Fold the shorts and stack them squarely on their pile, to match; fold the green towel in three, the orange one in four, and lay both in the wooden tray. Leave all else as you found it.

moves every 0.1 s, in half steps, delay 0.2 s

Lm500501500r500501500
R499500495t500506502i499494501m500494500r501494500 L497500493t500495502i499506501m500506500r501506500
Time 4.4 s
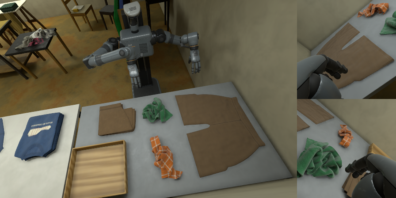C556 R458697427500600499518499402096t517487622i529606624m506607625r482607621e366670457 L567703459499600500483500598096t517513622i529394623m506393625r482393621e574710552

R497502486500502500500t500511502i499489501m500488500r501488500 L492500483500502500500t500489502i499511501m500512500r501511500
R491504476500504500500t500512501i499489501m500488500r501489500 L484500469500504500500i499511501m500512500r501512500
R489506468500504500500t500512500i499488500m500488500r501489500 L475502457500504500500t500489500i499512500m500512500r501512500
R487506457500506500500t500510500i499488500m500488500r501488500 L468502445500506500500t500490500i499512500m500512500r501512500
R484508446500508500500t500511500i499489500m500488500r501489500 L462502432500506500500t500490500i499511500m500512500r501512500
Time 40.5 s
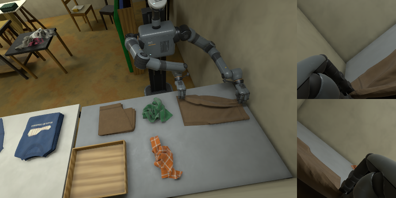C556 R546732407505587451509451413000t517535624i524550625m506551624r487548621e474650427 L650736392508587452485549586001t516466624i524449625m506448626r487452621e615703520

R495522523496500500500 L496512510497500498500
R497516517 L498510508496500500500
R498510511497502501500t505537482 L500504504
R499506506 L501504503
hold
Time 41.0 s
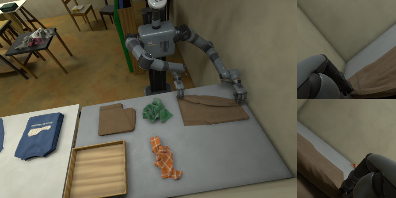C556 R545739413505585448508447415000t517535624i524550625m506551624r487548621e480655429 L650740395509585448485553584001t516466624i524448625m506448626r487452621e613706524

hold
Rm500488494
R499498502
R500498500 L500498500
R499494495 L501496498
R501490487502500501500 L500494496
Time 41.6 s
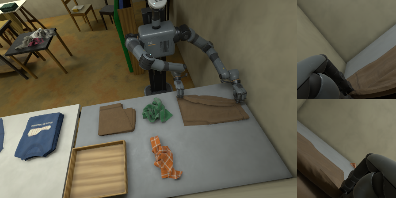C556 R545740414504585447508447416000t517535624i524550625m506551625r487548621e481656430 L650741395509585448485553583001t516466624i524448625m506448626r487452621e613706524

R501484479503498499500 L501492491
R503478472503498499500 L500490488503500499500
R505472465504498500500 L502486485
R506470459 L503484483
R506468456504500500500 L502484482502500501500
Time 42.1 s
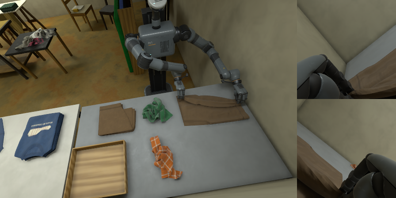C556 R546736409505586449508449415000t517535624i524550625m506551625r487548621e478653429 L650739393509585449485552584001t516466624i524448625m506448626r487452621e613705522

R507466455504500500500 L502482482
R505466454504498500500 L504482482503500499500
R504468455504498500500 L503482480
R506466456 L503484480502498501500
R506466456503498499500e475488494 L503484480502498501500
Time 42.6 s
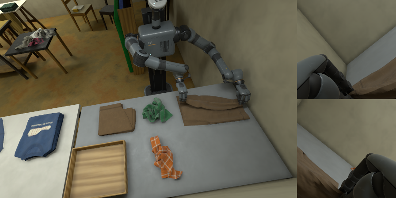C556 R548727397505588453510453413000t517535624i524550625m506551625r487548621e472646427 L651734388509586451485550585001t516466624i524448625m506448626r487452621e615703518

R507466455504498500500 L503482480503500499500
R504468455504500500500 L503482480503500499500
R506466456504500500500 L503484480502500501500
R507466458504498500500 L503484480502500501500
R506468456504498500500 L503482480
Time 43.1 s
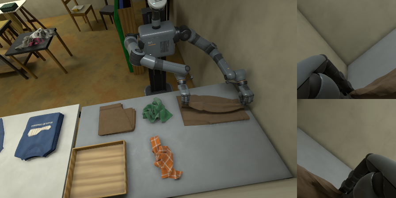C556 R549718385505590456511456411000t517535624i524550625m506551625r487548621e467642426 L652730383509588453485548586001t516466624i524448625m506448626r487452621e616701512

R506468456503498499500 L504482479503500499500
R506466456504498498500 L504482479
R506466456505498499500 L504482479502500501500
R505466454504498500500 L504484479502500501500
R507466455504498500500 L504482479
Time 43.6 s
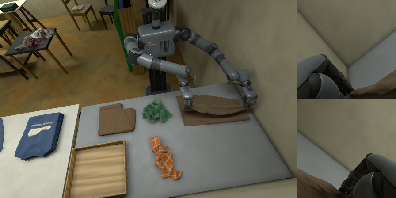C556 R551709373505592460512460409000t517535624i524550625m506551625r487548621e464640426 L652726377509589454485546587001t516466624i524449625m506448626r487452621e617699505

R506466456504498500500 L502482478502500501500
R504466458504498500500 L502482478
R506466456504498500500 L502484478503500499500
R506468456504496500500 L504484479
R507466458504496500500 L505482477502500501500
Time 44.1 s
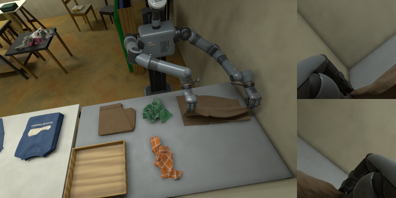C556 R553700361505593465514464408000t517535624i524550625m506551625r487548621e464639426 L653721371508589456484545588001t516466624i524449625m506448626r487452621e617696498

R507466458504498500500 L503484476
R506470464 L503484480
R504476470503498499500 L502486485503500499500
R502482478 L502490489
R500488484 L501494491
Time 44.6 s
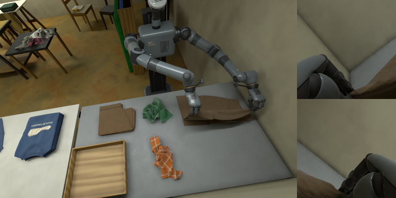C556 R555692350505595469516468407000t517535624i524550625m506551625r487548621e468641426 L654717365508590458484543589001t516466624i524449625m506448626r487452621e616693491

R500494493500500500500
hold
R500498500
hold
L500498500
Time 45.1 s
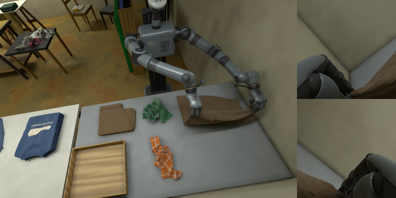C556 R555690347505595470517470406000t517535624i524550625m506551625r487548621e470642427 L654716363508591459485542589001t516466624i524449625m506448626r487452621e616691488

hold
hold
hold
hold
hold
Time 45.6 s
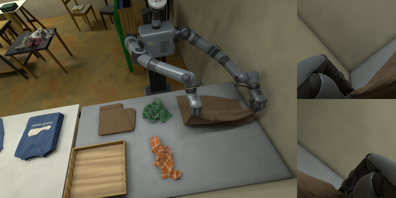C556 R555690347505595470517469406000t517535624i524550625m506551625r487548621e470642427 L654716363508591458485542589001t516466624i524449625m506448626r487452621e616691488

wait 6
R499502506 L500500504
R497506512498500499500 L499502506
R496512518 L498504511
R495516523497500501500 L497504512497500501500
R494518529496500500500 L497506517
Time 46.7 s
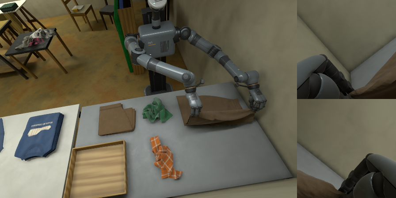C556 R555691348506595469517469406000t517535624i524550625m506551625r487548621e469642427 L654717364508591458485542589001t516466624i524449625m506448626r487452621e616691488

R494522536 L497508520
R491526537496500500500 L497508520498500499500
R494526536 L496510518
R495526535496500500500 L496512518497500501500
R495526535 L497510517496500500500
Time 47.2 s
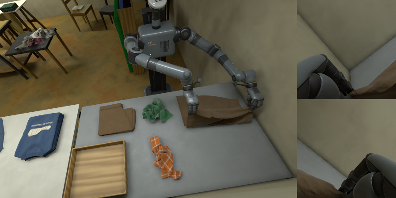C556 R553697357506594465517465408000t517535624i524550625m506551625r487548621e464640426 L654719368508590457484544589001t516466624i524449625m506448626r487452621e617694494

R494528536497500501500 L498512518
R493528535496502500500 L497512517
R494528534496502500500 L498514515497500501500
R494530534496502500500 L498514515
R495530535496502500500 L497516517498500499500
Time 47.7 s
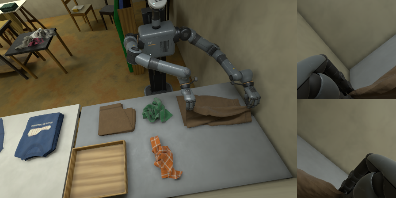C556 R552705366507592462516461409000t517535624i524550625m506551625r487548621e463639426 L653722373508589455484546587001t516466624i524449625m506448626r487452621e617696500

R496530533496502500500 L498514515
R496530533496502500500 L498514515498500499500
R496530533496502500500 L498514515
R496530533496504500500 L498516515497500501500
R494530534 L498516515496500500500
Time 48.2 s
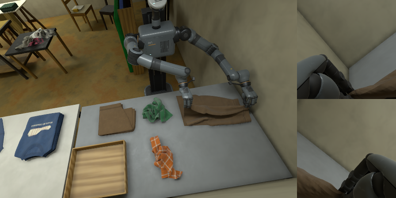C556 R551713375507590457514457411000t517535624i524550625m506551625r487548621e464640426 L652727377508588453484548587001t516466624i524448625m506448626r487452621e617699505

R495530535496502500500 L498516515
R496530533496502500500 L498516515498500499500
R495530535496502500500 L498514515
R494530534496502500500 L498514515498500499500
R494528534497502501500 L497512512497500501500
